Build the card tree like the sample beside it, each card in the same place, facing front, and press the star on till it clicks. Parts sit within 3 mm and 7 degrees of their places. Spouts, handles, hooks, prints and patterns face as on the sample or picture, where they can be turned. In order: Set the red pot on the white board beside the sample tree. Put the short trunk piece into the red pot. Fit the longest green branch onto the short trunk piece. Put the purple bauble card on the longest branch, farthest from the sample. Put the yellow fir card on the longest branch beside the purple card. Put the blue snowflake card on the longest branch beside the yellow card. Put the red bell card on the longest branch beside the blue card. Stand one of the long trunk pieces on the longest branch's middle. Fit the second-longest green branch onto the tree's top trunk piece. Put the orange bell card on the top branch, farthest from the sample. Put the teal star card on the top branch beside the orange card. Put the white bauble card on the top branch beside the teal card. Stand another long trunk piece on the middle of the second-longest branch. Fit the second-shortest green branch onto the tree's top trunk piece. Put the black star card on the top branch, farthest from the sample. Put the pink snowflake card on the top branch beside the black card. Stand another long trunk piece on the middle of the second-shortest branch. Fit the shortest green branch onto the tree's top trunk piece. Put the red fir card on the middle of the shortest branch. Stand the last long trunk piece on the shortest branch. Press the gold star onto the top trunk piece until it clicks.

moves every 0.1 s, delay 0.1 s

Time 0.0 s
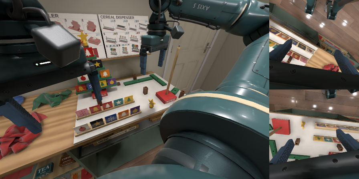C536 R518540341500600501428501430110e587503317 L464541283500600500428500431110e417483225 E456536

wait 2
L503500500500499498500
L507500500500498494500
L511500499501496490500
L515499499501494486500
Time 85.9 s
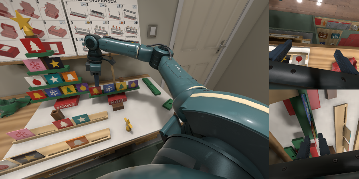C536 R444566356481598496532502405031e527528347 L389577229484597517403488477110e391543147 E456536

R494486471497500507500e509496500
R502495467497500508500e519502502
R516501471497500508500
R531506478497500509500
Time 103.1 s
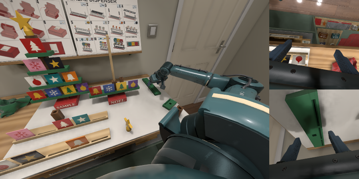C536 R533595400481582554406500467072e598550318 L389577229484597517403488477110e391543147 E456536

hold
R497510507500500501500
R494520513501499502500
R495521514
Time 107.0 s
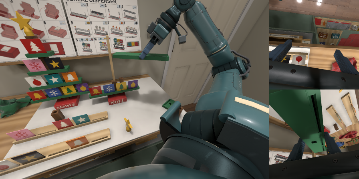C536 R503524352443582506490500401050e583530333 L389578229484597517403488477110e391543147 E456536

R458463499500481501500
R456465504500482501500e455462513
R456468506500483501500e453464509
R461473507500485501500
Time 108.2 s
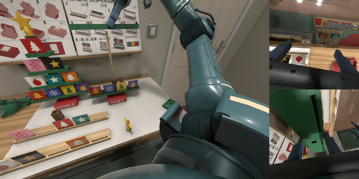C536 R474501355446582481533500405050e550508340 L389578229484597517403488477110e391543147 E456536

R490501531
R491501528501500500500
R493501521501500500500
R495502514
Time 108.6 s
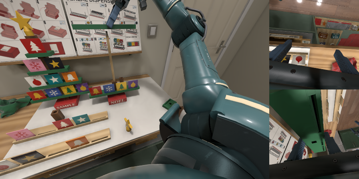C536 R470501367446582482533501406050e541506340 L389578229484597517403488477110e391543147 E456536

R498505508
R499508503
R500509501
R500508500e508503500
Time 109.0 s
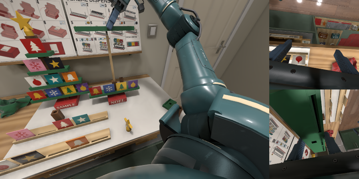C536 R468503370445582483533502406050e541507341 L389578229484597517403488477110e391543147 E456536

R500505499
hold
hold
hold
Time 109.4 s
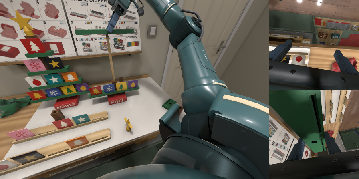C536 R468505370445582482533502406050e542507341 L389578229484597517403488477110e391543147 E456536

R500506500
R500513500501500500500
R501522501
R501529500
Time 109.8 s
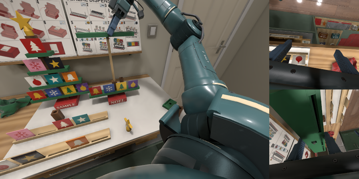C536 R469510370445582483533502406050e546511342 L389578229484597517403488477110e391543147 E456536

R500539500
R500546500
R500548500e521521502
R500548500
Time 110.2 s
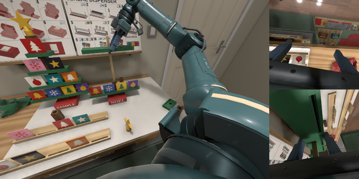C536 R468526370445582483533502406050e552518344 L389578229484597517403488477110e391543147 E456536

R500548500
R501549500
R501548500
R501547500
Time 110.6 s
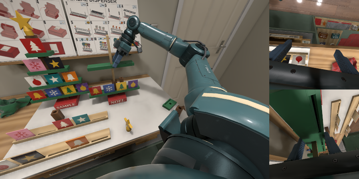C536 R468550370445582483533502406050e560529344 L389578229484597517403488477110e391543147 E456536

R500543500e508510499
R500538501
R500526500
R501517500
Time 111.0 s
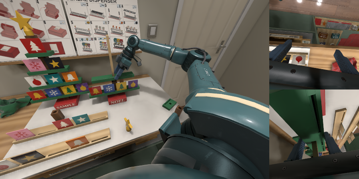C536 R468566370445582482533502406050e563533344 L389578229484597517403488477110e391543147 E456536

R500507500
R500502500
hold
hold
R500500500500501500512
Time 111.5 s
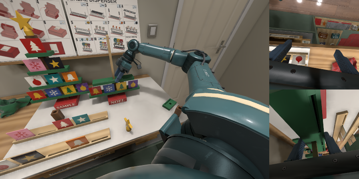C536 R468568370445582482533502406050e563534344 L389578229484597517403488477110e391543147 E456536

hold
hold
hold
R505493502
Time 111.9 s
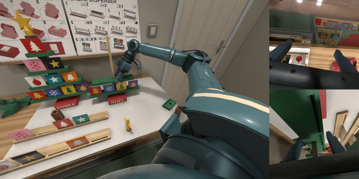C536 R468568370445582483532502405062e564534344 L389578229484597517403488477110e391543147 E456536

R512482504
R518472504500501499462
R521469501500504498500
R521471492501505498500
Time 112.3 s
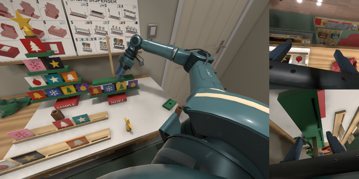C536 R473560371445582484531502405057e567532342 L389578229484597517403488477110e391543147 E456536

R520478477501505497500
R514488463500504496500
R506498453500503496500
R498506449500500496500
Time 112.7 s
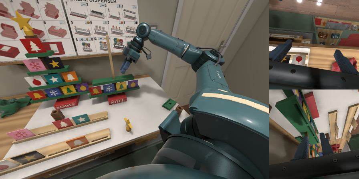C536 R481552363448584488525502403025e573532339 L389578229484597517403488477110e391543147 E456536

R493512448501498496500
R488516449500497496500e497496501
R484518450500497496500e492492504
R480520453500497496500
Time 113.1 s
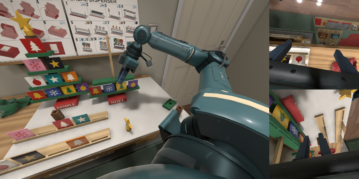C536 R478558338453588489526501403024e574531339 L389577229484597517403488477110e391543147 E456536

R476522455500497496500
R473523458500497497500
R470523460501497497500
R468523461501497497500e452487512
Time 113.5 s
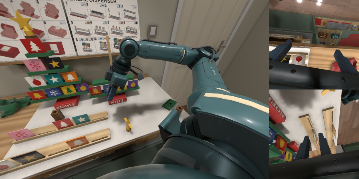C536 R468567319459590488530501405024e560528344 L389578229484597517403488477110e391543147 E456536

R468523462501498497500
R468522462500498497500
R468522461500499496500
R471520463501500497500
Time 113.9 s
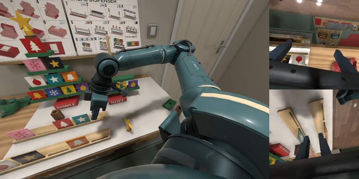C536 R454577303464593488533500406024e535523347 L389577229484597517403488477110e391543147 E456536

R475517468501500498500e450493493
R483512478500500498500e466496494
R491505490
hold
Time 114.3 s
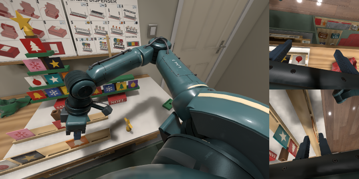C536 R445584291468594489533500406024e520522345 L389578229484597517403488477110e391543147 E456536

hold
hold
R500512500501499501500
R501523501501498501500
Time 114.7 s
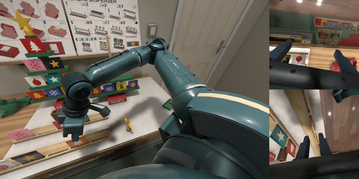C536 R445584291468594489533500406024e520523345 L389577229484597517403488477110e391543147 E456536

R501524501
R500517501
R500509500
hold
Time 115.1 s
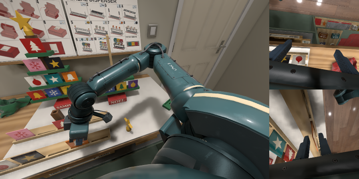C536 R445592291467594489535501406024e519527345 L389577229484597517403488477110e391543147 E456536

hold
R500500500500500500476
hold
hold
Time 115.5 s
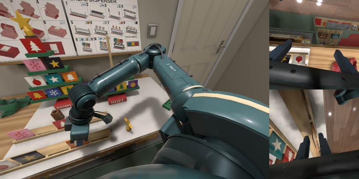C536 R445593291467594489535501406018e519527345 L389577229484597517403488477110e391543147 E456536

hold
hold
hold
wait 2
R500490500
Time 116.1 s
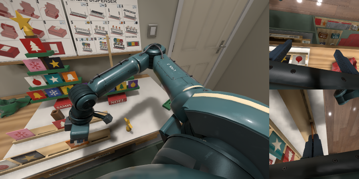C536 R445593291467594489535501406002e519527345 L389577229484597517403488477110e391543147 E456536

R501479502
R505472511
R511471521e529489503
R518471533e541491503
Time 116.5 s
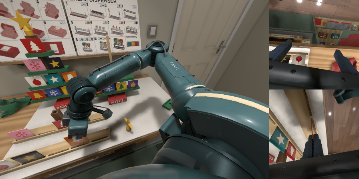C536 R446586293467594489535501406002e522524346 L389577229484597517403488477110e391543147 E456536

R522473540e547498503
R524473544500501500500e548502501
R525474545e544503498
R525474545e539504496
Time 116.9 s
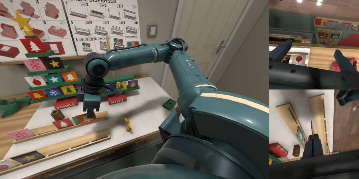C536 R456572311467594489534501406002e545523346 L389577229484597517403488477110e391543147 E456536

R525475545e534505495
R525475545500500499500e529503494
R524476544e524502494
R524476544e519502495
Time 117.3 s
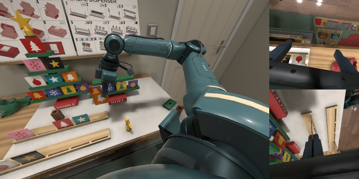C536 R466561331467594489534501406002e559525344 L389577229484597517403488477110e391543147 E456536

R525477545e516501495
R525479546500501500500
R526483547
R526490548
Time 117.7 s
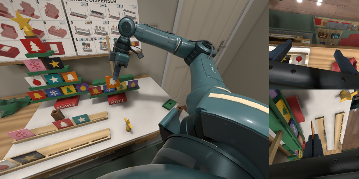C536 R477551350467594489533500406002e565526342 L389578229484597517403488477110e391543147 E456536

R526498547
R523504543500501499500
R519507536
R511505520
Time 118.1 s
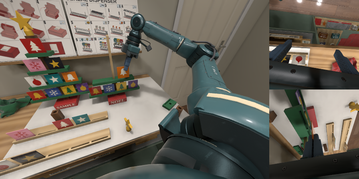C536 R487551369467594488532500405002e566528342 L389578229484597517403488477110e391543147 E456536

R504502507
hold
hold
hold
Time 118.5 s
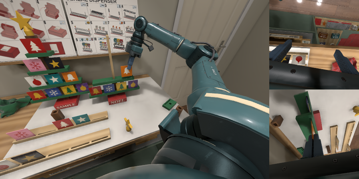C536 R489552373468594489532500405002e566528342 L389578229484597517403488477110e391543147 E456536

hold
hold
R499500499
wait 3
R500504501501499500500
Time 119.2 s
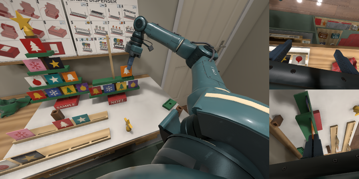C536 R488552373467594489532500405002e566528342 L389578229484597517403488477110e391543147 E456536

R500508501501498501500e504499498
R500509501e504500498
R500508500
R500509500
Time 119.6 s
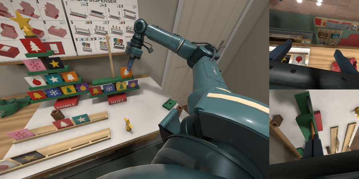C536 R488555373467594489534501406002e567528342 L389577229484597517403488477110e391543147 E456536

R500508500
R501505500
R501502500
hold
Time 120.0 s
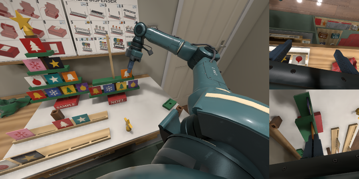C536 R488557373467594489534501406002e568529342 L389577229484597517403488477110e391543147 E456536

hold
R500500500501500500517
hold
hold
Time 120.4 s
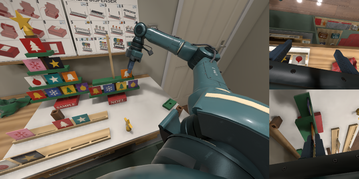C536 R488557373467594490534502406016e568529341 L389577229484597517403488477110e391543147 E456536

hold
R499492500
R499479500
R498471497499500500506
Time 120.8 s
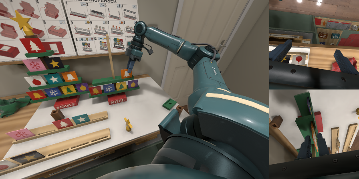C536 R488553373467594490534502406019e567528342 L389577229484597517403488477110e391543147 E456536

R497472493
R492477483500500501500
R485484469499500502500
R478492459499500503500e500495499
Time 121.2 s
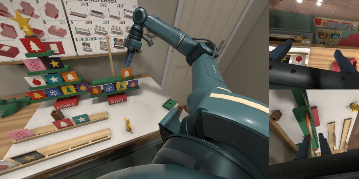C536 R486544368466593490534502406025e565525342 L389577229484597517403488477110e391543147 E456536

R474502456499500503500e500495499
R472512459498500503500
R470520464498500503500
R468527468
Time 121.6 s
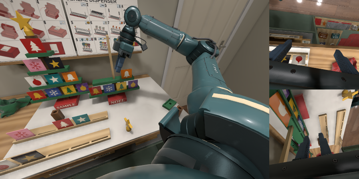C536 R473548348462592488534501406025e563525342 L389578229484597517403488477110e391543147 E456536

R468530470499500503500
R468532472498500503500
R468532474498500503500
R466532474499500503500e477501506
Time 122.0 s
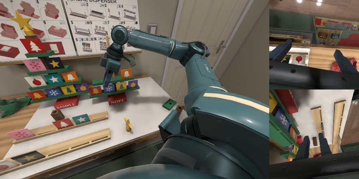C536 R461559337459590486533501406025e558526344 L389577229484597517403488477110e391543147 E456536

R466532475499500503500e474501506
R466531475499500503500e471503506
R466533475499501503500e469504505
R469531477499501503500
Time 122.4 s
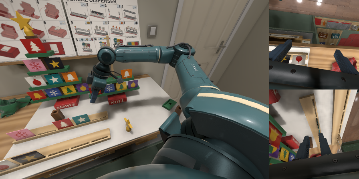C536 R445575324455588484533500406025e544528347 L389578229484597517403488477110e391543147 E456536

R473526480
R482518487500500502500
R492509494
hold
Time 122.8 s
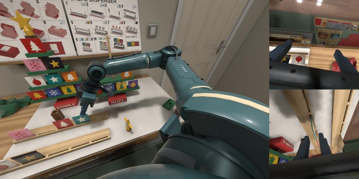C536 R437583318453587484533500406025e536530348 L389578229484597517403488477110e391543147 E456536

hold
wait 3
R500500501
hold
hold
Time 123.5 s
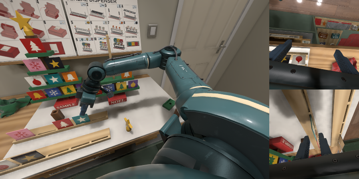C536 R437583319453587484533501406025e535530348 L389577229484597517403488477110e391543147 E456536

hold
R500512501
R500523501500499500500
R500524501
R500517500
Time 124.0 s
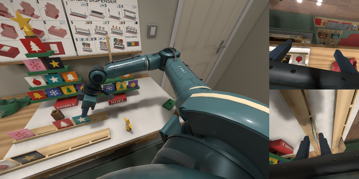C536 R437589319453587483534500406025e535533348 L389577229484597517403488477110e391543147 E456536

R500509499
hold
R500500500
R500500500500500500476
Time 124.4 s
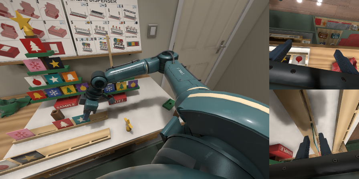C536 R437592319453587483534500406025e535534349 L389577229484597517403488477110e391543147 E456536

hold
hold
hold
hold
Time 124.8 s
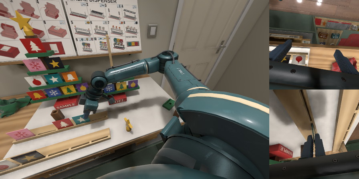C536 R437592319453586483534500406002e535534349 L389577229484597517403488477110e391543147 E456536

hold
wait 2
R500493501
R500487501
R500485500
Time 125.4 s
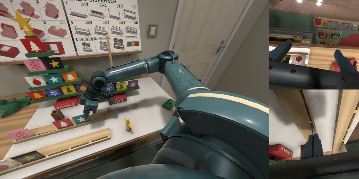C536 R437590319453587483534500406001e535534348 L389577229484597517403488477110e391543147 E456536

R500488500
hold
R500498500
hold
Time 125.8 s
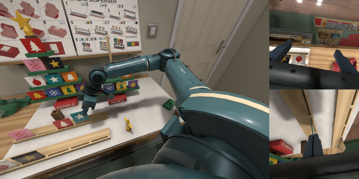C536 R437586319453587483534500406001e535532348 L389577229484597517403488477110e391543147 E456536

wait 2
B500501499
B500502491
B501506477
B503510461
B504514447
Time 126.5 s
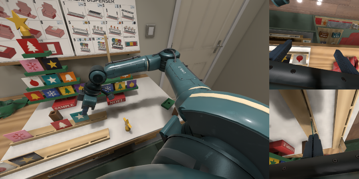C536 R437586319453586483534500406001e537532347 L389577229484597517403488477110e389543149 E456536

B505516437
B506518431
B506519429
B505518432
